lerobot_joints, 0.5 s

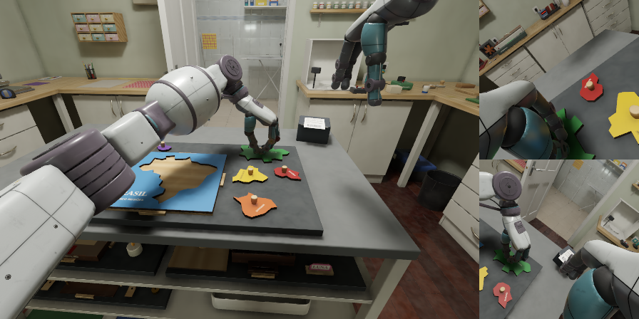R joints 137 56 -65 109 -103 97 -131, 724 -261 279, 0 0 -100, 100 0 0, 119, tips 21 -14 152, 30 130 154, 6 130 155. L joints 121 6 -64 45 101 -87 -62, 910 -98 52, 1 0 -100, 18 98 0, 1, tips 23 -48 153, 30 -69 152, 5 -72 151. Torso joints 278. Camera 269 -4 373, 87 -4 -49, -4 -100 0
{"right_j1.pos": 137.1, "right_j2.pos": 56.2, "right_j3.pos": -65.2, "right_j4.pos": 109.1, "right_j5.pos": -102.7, "right_j6.pos": 96.9, "right_j7.pos": -131.0, "right_grip.pos": 100, "right_thumb_x.pos": 21.3, "right_thumb_y.pos": -13.5, "right_thumb_z.pos": 151.9, "right_index_x.pos": 30.0, "right_index_y.pos": 129.5, "right_index_z.pos": 153.6, "right_middle_x.pos": 5.7, "right_middle_y.pos": 130.2, "right_middle_z.pos": 154.5, "left_j1.pos": 121.3, "left_j2.pos": 6.3, "left_j3.pos": -64.0, "left_j4.pos": 45.2, "left_j5.pos": 101.1, "left_j6.pos": -87.1, "left_j7.pos": -62.2, "left_grip.pos": 1, "left_thumb_x.pos": 23.5, "left_thumb_y.pos": -48.5, "left_thumb_z.pos": 152.8, "left_index_x.pos": 30.1, "left_index_y.pos": -68.5, "left_index_z.pos": 151.5, "left_middle_x.pos": 5.5, "left_middle_y.pos": -71.9, "left_middle_z.pos": 150.9, "t1.pos": 278.2}

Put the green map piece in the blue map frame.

{"right_j1.pos": 137.1, "right_j2.pos": 56.2, "right_j3.pos": -65.2, "right_j4.pos": 109.2, "right_j5.pos": -102.7, "right_j6.pos": 97.0, "right_j7.pos": -130.9, "right_grip.pos": 100, "right_thumb_x.pos": 21.2, "right_thumb_y.pos": -13.5, "right_thumb_z.pos": 151.9, "right_index_x.pos": 30.0, "right_index_y.pos": 129.5, "right_index_z.pos": 153.6, "right_middle_x.pos": 5.7, "right_middle_y.pos": 130.2, "right_middle_z.pos": 154.5, "left_j1.pos": 122.1, "left_j2.pos": 7.2, "left_j3.pos": -63.4, "left_j4.pos": 46.9, "left_j5.pos": 100.7, "left_j6.pos": -86.9, "left_j7.pos": -59.1, "left_grip.pos": 0, "left_thumb_x.pos": 22.5, "left_thumb_y.pos": -61.4, "left_thumb_z.pos": 147.7, "left_index_x.pos": 29.1, "left_index_y.pos": -62.5, "left_index_z.pos": 149.5, "left_middle_x.pos": 5.9, "left_middle_y.pos": -67.9, "left_middle_z.pos": 148.8, "t1.pos": 278.2}
